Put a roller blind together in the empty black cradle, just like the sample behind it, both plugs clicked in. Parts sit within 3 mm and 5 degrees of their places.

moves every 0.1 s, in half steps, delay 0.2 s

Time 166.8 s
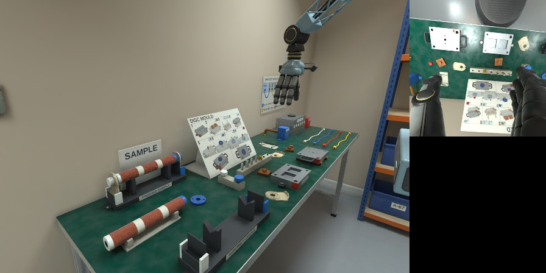C517 R601531518500600500435500424152t500408676i530590678m500590678r470590678e655403434

hold
B500500502
B499500508
B499500517
B498500525
R497500499 B498500533
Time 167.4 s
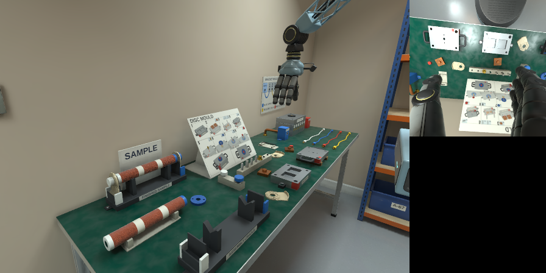C517 R598531516500600500437500422152t500408676i530590678m500590678r470590678e654403434

B497500540
B497500547
R499500498 B496500554
B496500560
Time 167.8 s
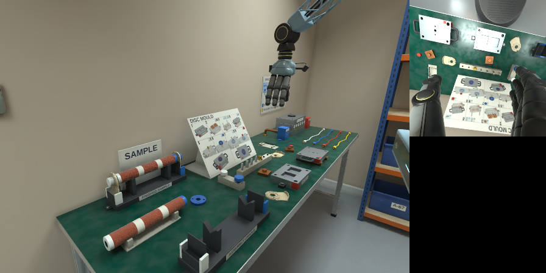C517 R582531505500600500447500415152t500408676i530590678m500590678r470590678e648403430

B495500565
B495500569
R499498498 B495500573
B495500575
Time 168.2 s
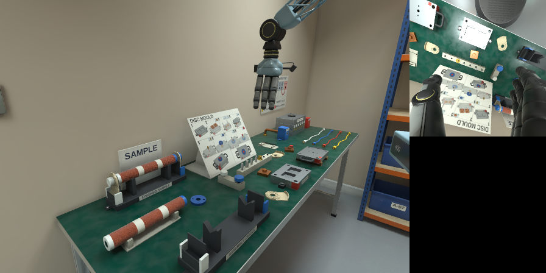C517 R561531484500600500464500407152t500408676i530590678m500590678r470590678e640403423

B494500577
B494500578
B494500578
B495500577
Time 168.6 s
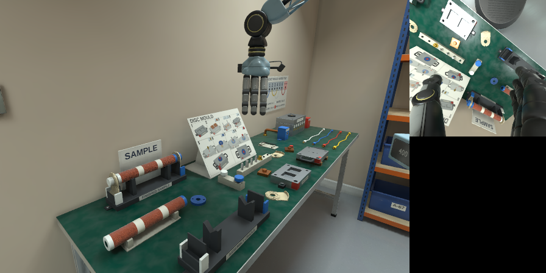C517 R541531454500600500487500401152t500408676i530590678m500590678r470590678e632403413

B495500576
B495500573
B495500569
B495500564
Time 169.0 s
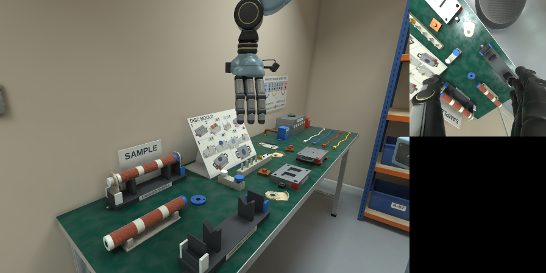C517 R529531420500600500509500400152t500408676i530590678m500590678r470590678e626403401

B495500559
R501500502 B496500553
B497500547
B497500540
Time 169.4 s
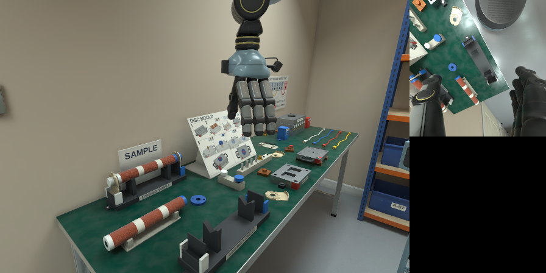C517 R525531392500600500527500404152t500408676i530590678m500590678r470590678e624403391

B497500532
R501500502 B498500524
B499500516
R499500503 B500500508
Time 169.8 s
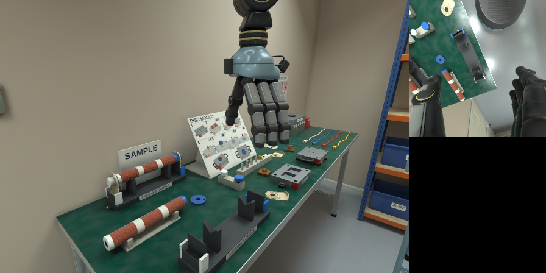C517 R525531376500600500537500407152t500408676i530590678m500590678r470590678e624403385

B503500497
B512500483
R498502501 B522499468
R496504502 B532499454
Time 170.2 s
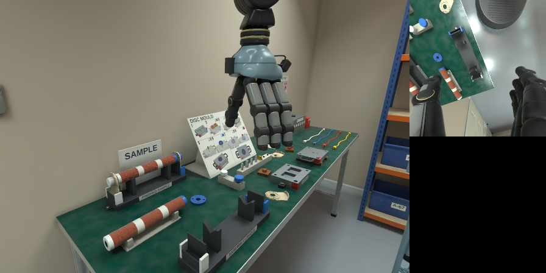C517 R522531378499600500536500407152t500408676i530590678m500590678r470590678e622403385

B540498444
R499500503 B546497436
B549497432
R499500503 B549497433
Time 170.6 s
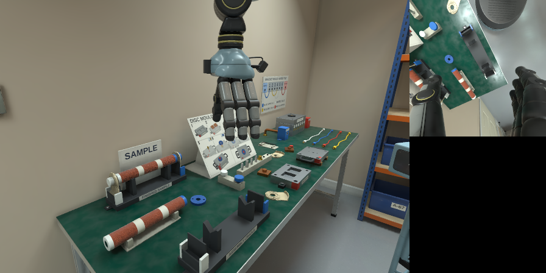C517 R508531401500600500519500402152t500408676i530590678m500590678r470590678e609403389

B547497436
B542497444
B535498454
B526499467
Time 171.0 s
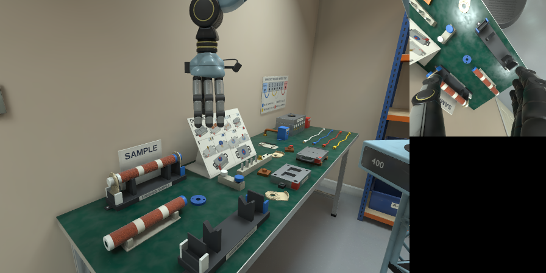C517 R498531425500600500502500400152t500408676i530590678m500590678r470590678e594403398

R503498497 B516499481
R500498496
R500498496
hold
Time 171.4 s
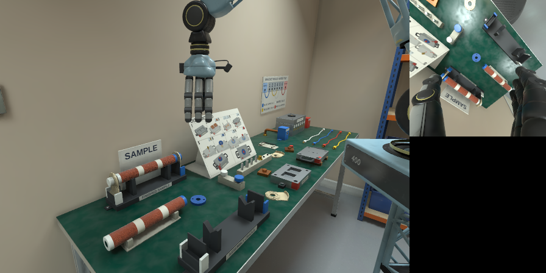C517 R494531435500600500495500400152t500408676i530590678m500590678r470590678e589403401

hold
hold
hold
R492514493500494500500t500501500i500499500m500499500r500499500 B500500500
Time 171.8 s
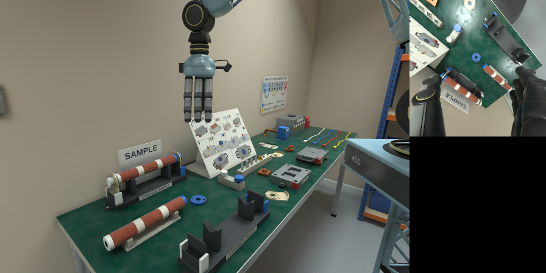C517 R494531434500600500496500400152t500408676i530590678m500590678r470590678e589403401

R482530484500488500500t500504500i500496500m500496500r500496500
R470548474500482500500t500507500i500493500m500493500r500493500
R464558464500478500500t500509500i500491500m500491500r500491500
R457570458500472500500t500510500i500490500m500490500r500490500
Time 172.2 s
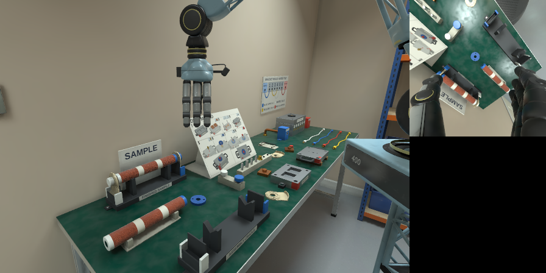C517 R491537431500600500504500400150t500412676i530585679m500585679r470585679e584405404

R452576458500470500500t500509499i500490499m500490499r500490499
R453578456501470502500t500507499i500490499m500490499r500490499
R452576454501468502500t500506500i500490500m500490500r500490500
R452576454501468502500t500506500i500490500m500490500r500490500
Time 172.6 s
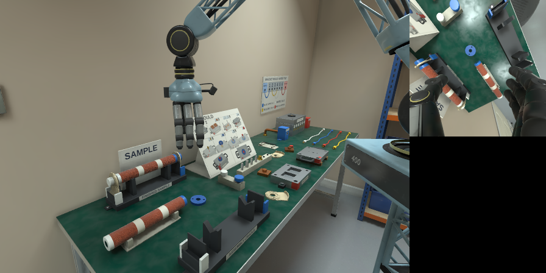C517 R481553422500600500525500403126t500423676i530572678m500572678r470572678e571413409

R450578455500470500500t500507500i500489500m500489500r500489500
R452580454499470503500t500508500i500488500m500488500r500488500
R453578456499468503500t500509499i500488500m500488500r500488500
R453578456501468502500t500509499i500489500m500489500r500489500
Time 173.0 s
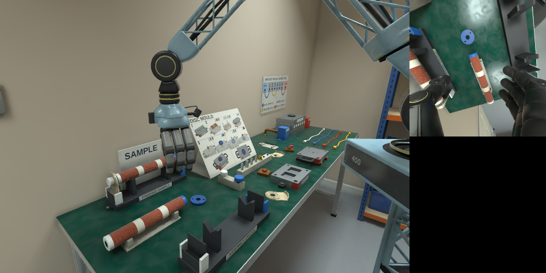C517 R470570412501600500547500412105t500430676i530559678m500559678r470559678e556424413

R453576456501470502500t500510500i500489500m500489500r500489500
R457572458501472502500t500510500i500490500m500490500r500490500
R461564463501476502500t500511500i500495500m500495500r500495500
R470550472501482502500t500511500i500496500m500496500r500496500
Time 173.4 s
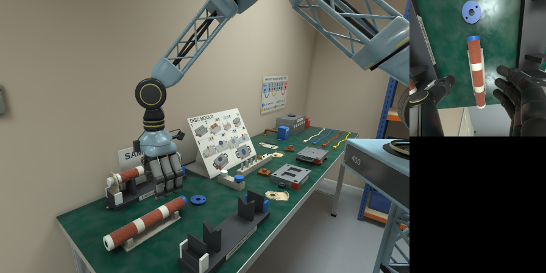C517 R459589401501600500568500427079t500442676i530544678m500544678r470544678e542437414

R480534481501486502500t500510500
R489516490498492501500t500502500
Rt500510499i500494499m500494499r500494499
R500500500t500502500i500499500m500499500r500499500
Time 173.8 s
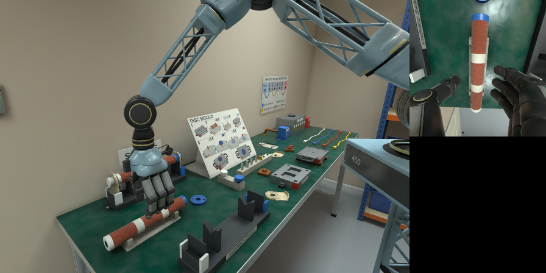C517 R455595398501600500574499433067t500451676i530542678m500542678r470542678e535444414

R502500499501500502500t500502500
Rt500501500
Ri500502500m500502500r500502500
R500502500i500501500m500501500r500501500
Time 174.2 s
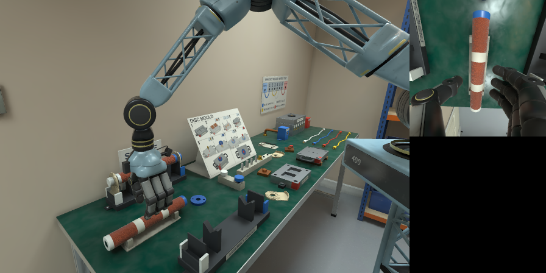C517 R455595397500600500574500433062t500455676i530541678m500541678r470541678e535444414

R500514500
R503528501
R503548501500502500500
R503560501
R500552500
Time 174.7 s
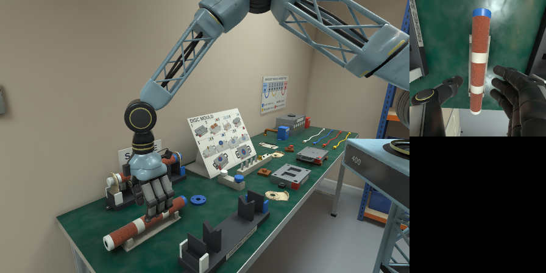C517 R456601398500600500574500433063t500455676i530541678m500541678r470541678e533447414

R502532499
R502512499
hold
hold
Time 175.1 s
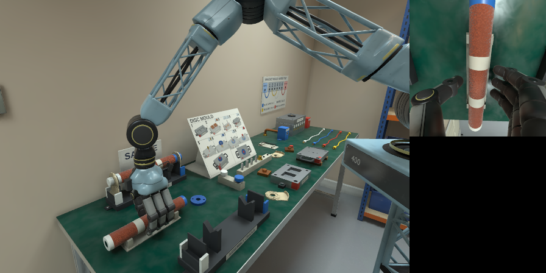C517 R456609398500600500574500432063t500456676i530541678m500541678r470541678e529452414

R500500500
Rt500501500i500498500m500498500r500498500
Rt500505500i500495500m500495500r500495500
hold
Rt500505500i500495500m500495500r500495500
Rt500505500i500495500m500495500r500495500
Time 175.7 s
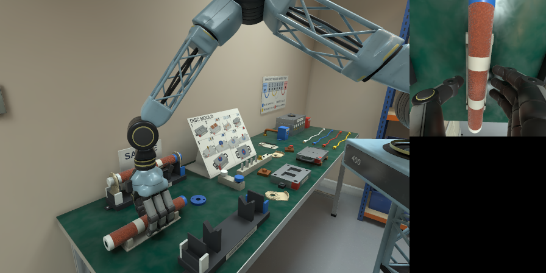C517 R456609398500600500574500432056t500458676i530538678m500538678r470538678e529452414

Rt500505500i500495500m500495500r500495500
Rt500505500i500495500m500495500r500495500
Rt500505500i500495500m500495500r500495500
Rt500505500i500495500m500495500r500495500
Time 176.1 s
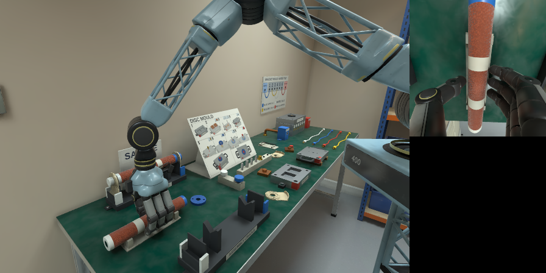C517 R456609398500600500574500432045t500464676i530532678m500532678r470532678e529452414

Rt500505500i500495500m500495500r500495500
Rt500505500i500495500m500495500r500495500
Rt500501500i500499500m500499500r500499500
Rt500507498i500497499m500497499r500497499
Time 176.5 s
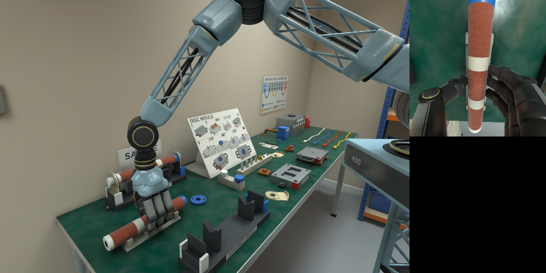C517 R456609397500600500574500432036t500468676i530527678m500527678r470527678e529452414

Rt500515496i500493498m500493498r500493498
R501498502t500519493i500490497m500490497r500490497
R501486502t500518494
R504470500t500519494i500489497m500489497r500489497
R514454498
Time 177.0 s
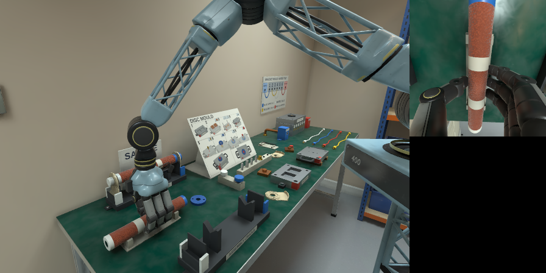C517 R456609398500600500574500432034t500470675i530527678m500527678r470527678e530451414

R526442499
R547438501
R564442499
R579446499
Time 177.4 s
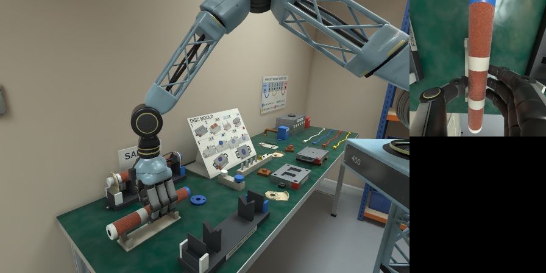C517 R464596398499600500574501433033t500470675i530527678m500527678r470527678e537441414

R586448500
R590448500
R592450499
R592458499
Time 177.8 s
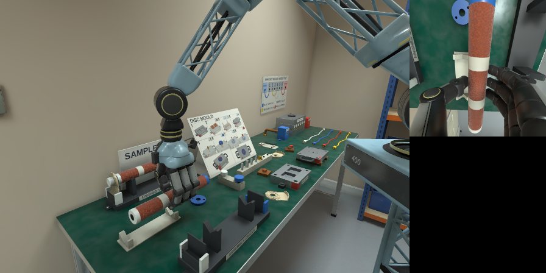C517 R480586398499600500574501433033t500470675i530527678m500527678r470527678e552427412

R592470499
R586484500
R572498500
R553506500
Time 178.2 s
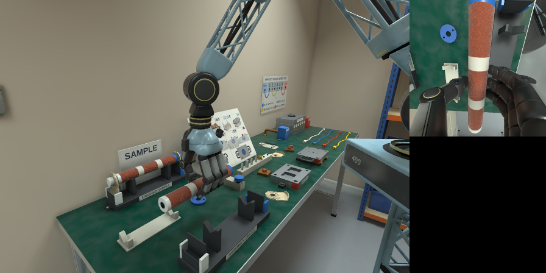C517 R500579398499600500574501432033t500470675i530527678m500527678r470527678e566416409

R533510500
R515508500
R504504500499498498500
R500500500
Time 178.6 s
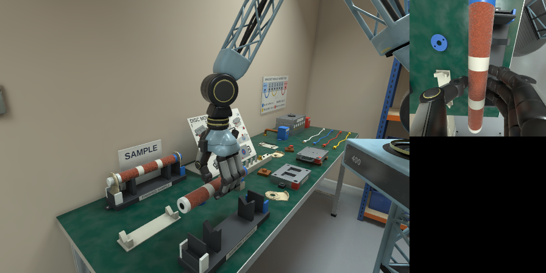C517 R508581398499600500574500433033t500470675i530527678m500527678r470527678e569414408

hold
hold
R507504492
R517512485500502500500
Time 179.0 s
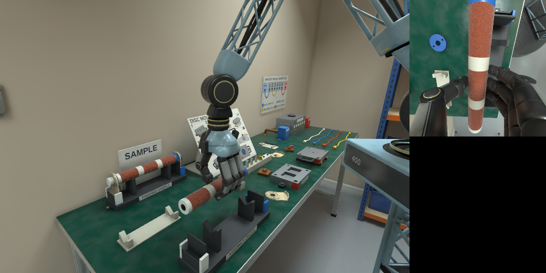C517 R508581398500600500574500433033t500470675i530527678m500527678r470527678e569414409

R530522473
R538530463
R535532466
R526532475
